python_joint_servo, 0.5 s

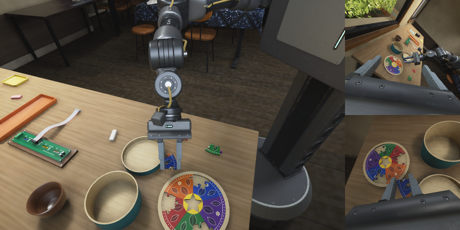R joints 88 6 -101 77 -40 -2 -88, 619 98 831, 24 57 -79, 92 -38 1, 32. L joints 7 66 31 132 -65 6 -62, 471 370 1052, 72 -59 -36, -45 -80 40, 110. Torso joints 642. Camera 693 349 1256, -24 -69 -68, -93 37 -5
right.servo_j([1.528, 0.104, -1.770, 1.337, -0.700, -0.038, -1.528])
right.gripper.move(0.032)
left.servo_j([0.120, 1.148, 0.543, 2.307, -1.138, 0.101, -1.075])
left.gripper.move(0.110)
torso.move(0.642)

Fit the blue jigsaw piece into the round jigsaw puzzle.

right.servo_j([1.552, 0.027, -1.844, 1.165, -0.673, 0.323, -1.858])
right.gripper.move(0.029)
